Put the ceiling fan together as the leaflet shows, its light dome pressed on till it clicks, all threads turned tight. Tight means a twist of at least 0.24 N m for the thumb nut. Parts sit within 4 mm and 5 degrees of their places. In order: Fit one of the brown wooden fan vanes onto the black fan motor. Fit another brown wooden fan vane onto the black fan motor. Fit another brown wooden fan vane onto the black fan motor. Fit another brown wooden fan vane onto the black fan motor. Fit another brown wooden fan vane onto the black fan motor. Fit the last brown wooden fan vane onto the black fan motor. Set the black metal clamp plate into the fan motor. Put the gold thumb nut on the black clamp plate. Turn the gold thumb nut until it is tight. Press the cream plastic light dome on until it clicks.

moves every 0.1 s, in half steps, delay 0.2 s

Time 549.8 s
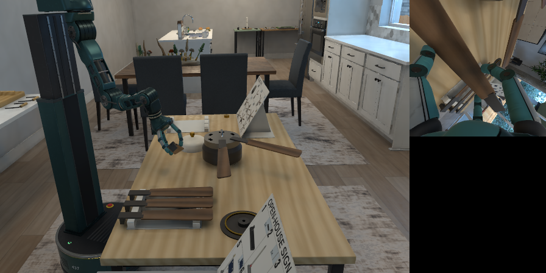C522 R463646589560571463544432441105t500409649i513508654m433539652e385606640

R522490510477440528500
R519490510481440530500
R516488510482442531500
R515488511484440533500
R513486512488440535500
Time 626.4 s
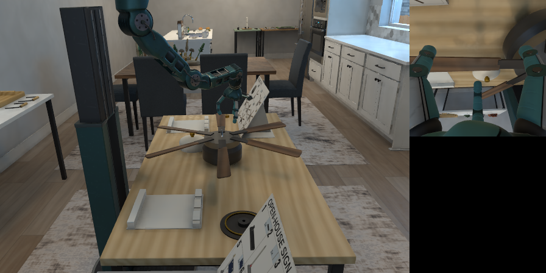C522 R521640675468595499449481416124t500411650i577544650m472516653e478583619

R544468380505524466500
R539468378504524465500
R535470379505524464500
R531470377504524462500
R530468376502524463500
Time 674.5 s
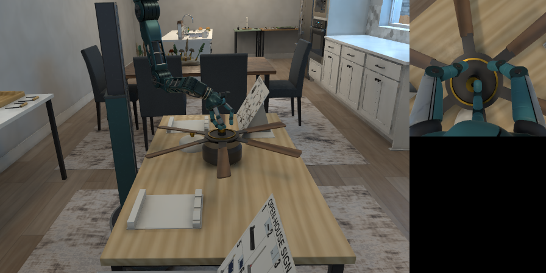C522 R517636620539587468411526462042t500470652i526515653m475514652e438594684

R515518535m481511505
R530518525
R538518507m481511504
R535520488m481511504
R523522475
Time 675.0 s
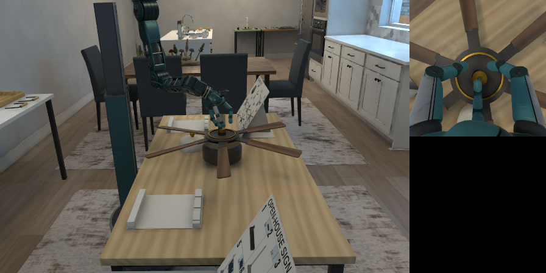C522 R517636626538586467411525462043t500470652i526515653m475515652e436595688

R505524466
R488526468m486508504
R473526476
R466524495
R467522511m484509504
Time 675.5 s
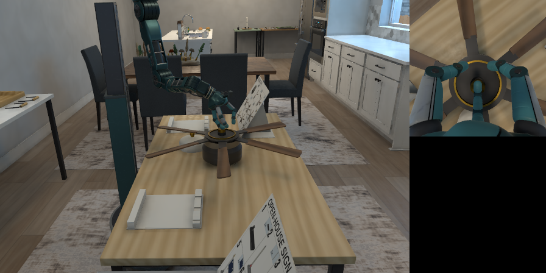C522 R519635621538587468411525462045t500470652i526515653m472516653e440593683

R479522524
R495520534m481511504
R513518536m480512504
R529518527m479512504
R536520508m479512504
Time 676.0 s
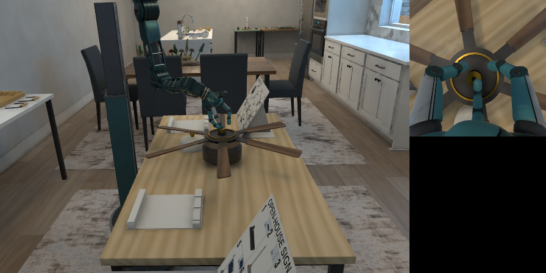C522 R514636624539586467411525462041t500470652i526515653m477513652e436595687

R535522491
R521524476
R506524468
R488526468
R475526474m485509503
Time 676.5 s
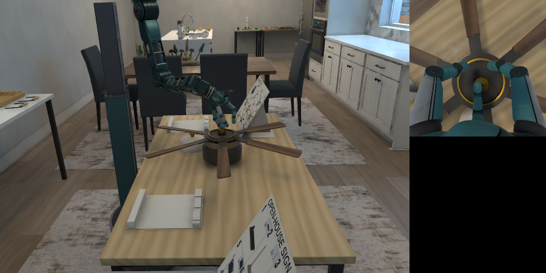C522 R520635623538587468411525462045t500470652i526515653m471517653e439594684

R467526492m485508503
R464524508m484509504
R476522524
R492520533
R513520533
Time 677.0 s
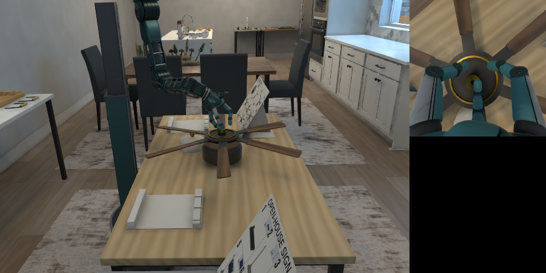C522 R515636621539586468411526462042t500470652i526515653m476514652e437594685

R530520525m479512505
R536520508
R536522490m480512504
R523522475
R506524468
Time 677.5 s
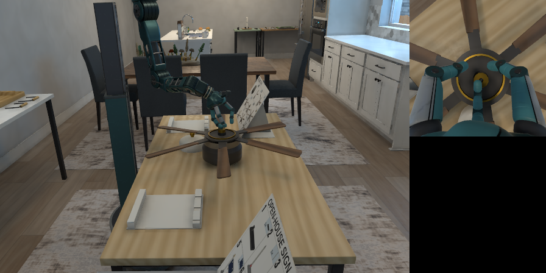C522 R518636625538586467411525462044t500470652i526515653m473516653e437595687

R488526468m484509504
R475526471m485509504
R477526480m485509504
R485524486m484509504
hold
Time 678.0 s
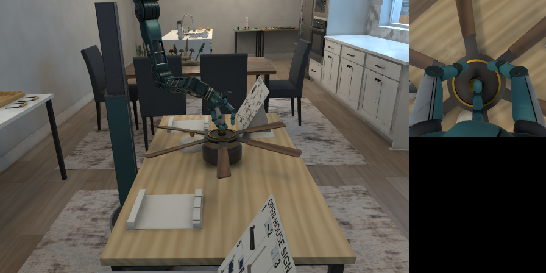C522 R518636620539587469411526462044t500470652i526515653m474515652e439594683

R493522492
hold
R496522495m482511504
hold
R495522494m481511504
hold
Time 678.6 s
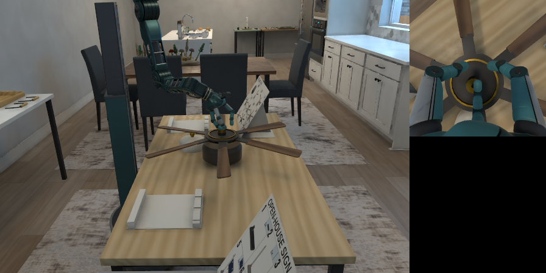C522 R517636620539586468411526462043t500470652i526515653m475515652e439594683

hold
R495514494498496504500
R493506495498490507500m480511504
R496500498501478513500
R497498503502466517500
R497500508503454524500
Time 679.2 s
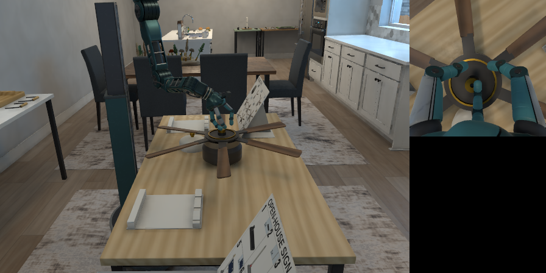C522 R517636619538587469412524459044t500470652i526515653m473516653e439594682

R496504511504444529500m490506501
R498508513503434534500m494504500
R501506513503430534500m506496499
R498508513503430534500m513492497
R496510514505432533500m513492497
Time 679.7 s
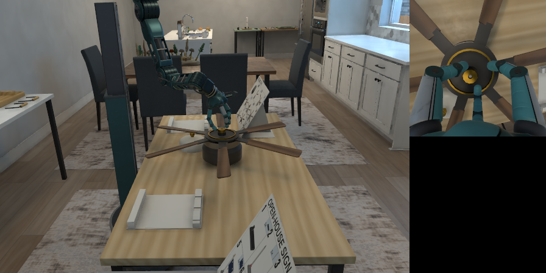C522 R516635622527596488439507421055t500470652i526515653m459524656e448587669

R493512514504440529500
R493516514503450524500
R491528511501464520500m502499500
R491534505501478513500
R494528502501488507500
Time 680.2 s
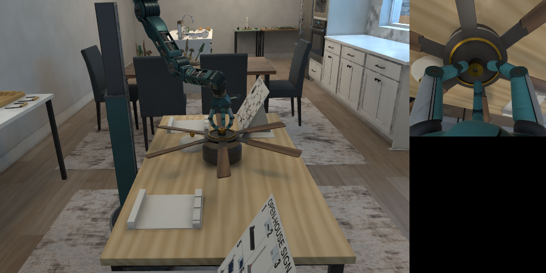C522 R514638626505600499488500401044t500470652i526515653m473516653e464574658

R497518500
hold
R500506500500500500500
hold
hold
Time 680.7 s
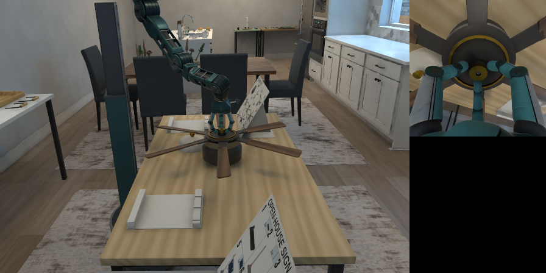C522 R513643627500600500496500400044t500470652i526515653m474515653e468569655

hold
hold
R500504497
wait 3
R503504500t500504500i495497500m505497500
R504504499
Rt500504501m505497500
Rt500504501i496497500m505497500
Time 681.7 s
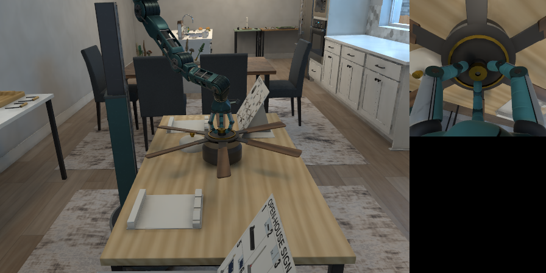C522 R513643626500600500496500400043t500470652i526515653m474515653e468569655

Rt500505500
R502502499500506500500t500505497i493496497m508496496
R502504499500538500500t500510495i487492493m514492493
R502504499500574500500t500511495i486492493m515492492
R500502500500592500500t500513494i485491492m516490491
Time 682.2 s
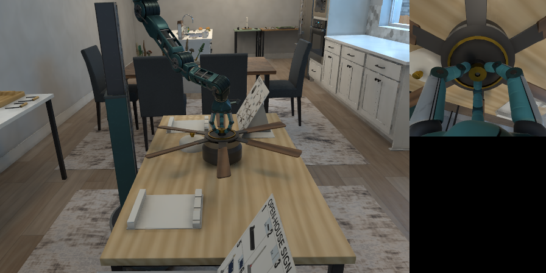C522 R513643627500600500494500400031t500475653i520512653m479512653e468569655

R500502500499594498500t500516493i482489490m520488489
R502502499499594498500t500514494i483490491m518489490
R502502499500596500500t500516493i482489490m520488489
R502502499502596499500t500514494i484491492m518489490
R500502500500596500500m516490491
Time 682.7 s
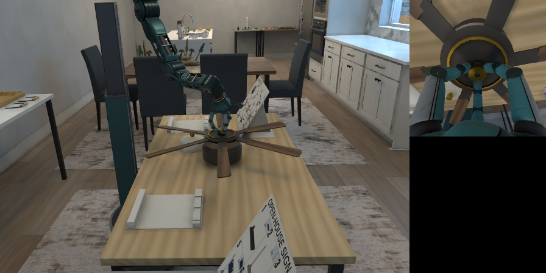C522 R513643626500600499427499431029t500476652i519511651m480511652e457581664

R502502499499594498500t500512495i485491493m516490492
R502502499499596498500i485491492m516490492
R500502500500596500500t500514494i483490491m519489490
R502502499500588500500t500513494i485491492m517490491
R502502499499558498500i484490491m517489491
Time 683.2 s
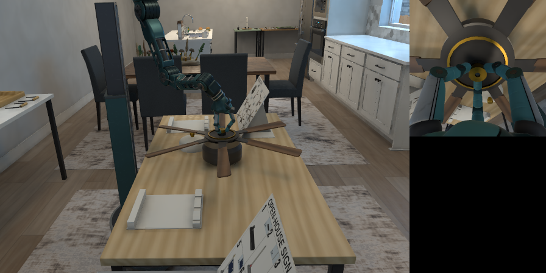C522 R513643627500600500401500510029t500476652i519511652m480511652e450589675

R502502499t500512495i485491492m516490492
Rt500514494i482489491m518489490
Rt500516493i480488489m521487488
Rt500495500i498499498m503498498
Rt500491500i506503499m494503499
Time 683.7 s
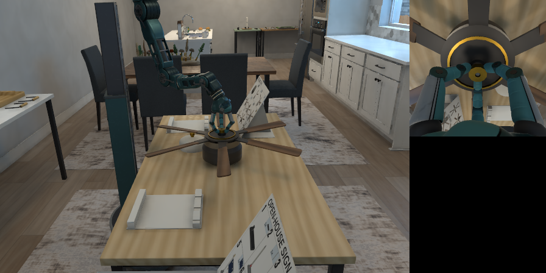C522 R513643627500600500414500551029t500477652i519511652m481511652e449591679

Rt500490500i505503499m495503499
Rt500495500i506503499m495503499
Rt500502500i503502500m496502500
R500504503i501501501m499501501
Ri500500502
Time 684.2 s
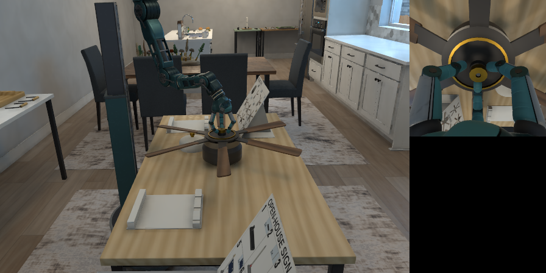C522 R513643626500600499414501551043t500467652i525514651m475514651e449591679

hold
Rt500500501
Rm501500501
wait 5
R500502500
R498502501
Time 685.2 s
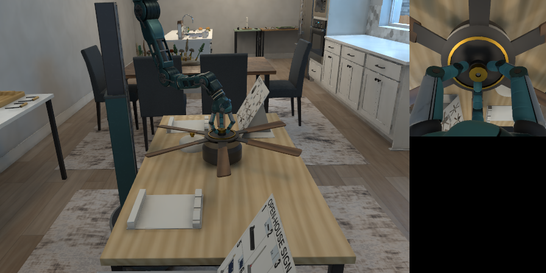C522 R513643626500600500414500550042t500471653i526515653m475515653e449591679

hold
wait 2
R500502500501460502500
R500502500501418502500
R500500497500398500500
R502500496499396498500
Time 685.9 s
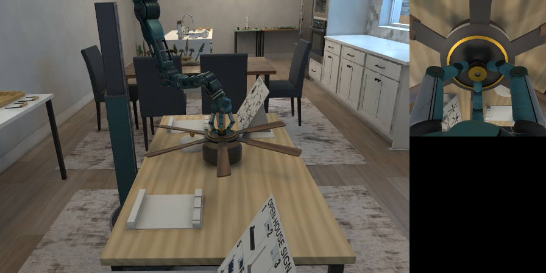C522 R513644627500600500409500542042t500471653i526515653m475515653e449590679

R500502497499396498500
R502502499502396499500
R502500499502396499500
R502500499500398500500
R502502499500398500500
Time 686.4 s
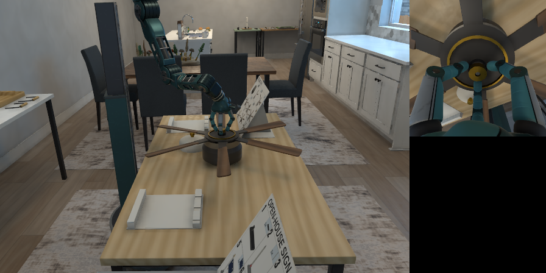C522 R513643627500600500412500452042t500471653i526515653m475515653e454585668

R502502499500398500500
R502500499500396500500
R502500499500404500500
R501500502501440502500
R501502502501476502500
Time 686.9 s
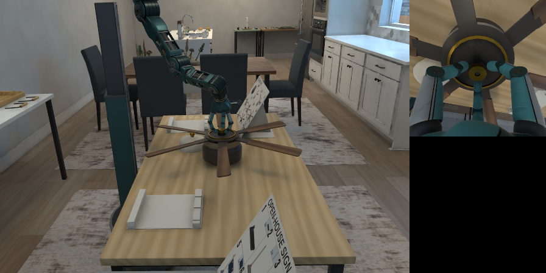C522 R513643626501600500486500401042t500471653i526515653m475515653e466571656

hold
hold
hold
hold
R502506499
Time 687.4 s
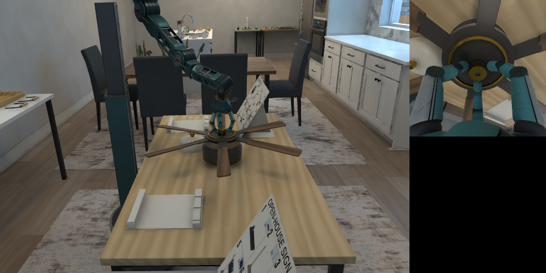C522 R513643627500600500514500401042t500471653i526515653m475515653e472565653

R503506497
hold
hold
hold
Rt500506500i496497500m505497500
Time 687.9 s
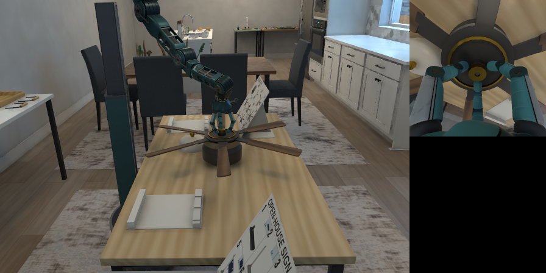C522 R513643626500600500514500401042t500471653i526515653m475515653e472564653

R499504498
Rt500506500i495497500m505497500
Rt500501500i498499500m501499500
Rt500506497i494496497m507496497
R502502499500508500500t500512494i486492493m514492492
R502502496500542500500t500518492i479488489m521488488
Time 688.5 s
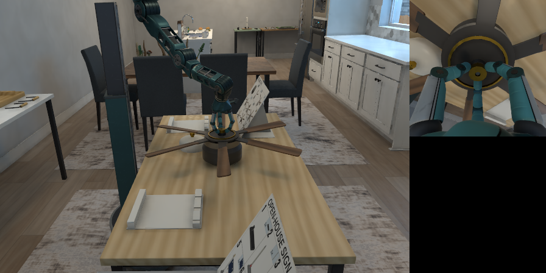C522 R513643627500600500514500401032t500475653i522512653m479512653e472565653

R502502496499578498500i480488489
R500502497499598498500t500519492i479488488m522487487
R500502497500604500500t500519491
R500502497500604500500
R500502497500606500500
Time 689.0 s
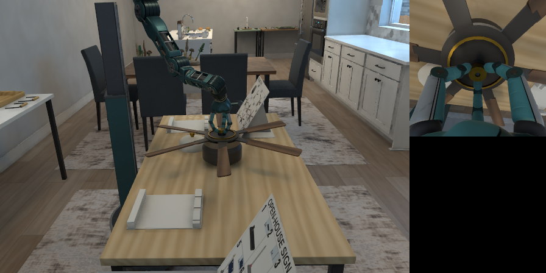C522 R513643627500600500459500409028t500478652i519511652m481511652e464574658

R500502497499606498500
R499502498499604498500
R499502498499604498500
R499502498500604500500t500516492i481489489m521488488
R499502498498602501500t500518492i479488488m523486487
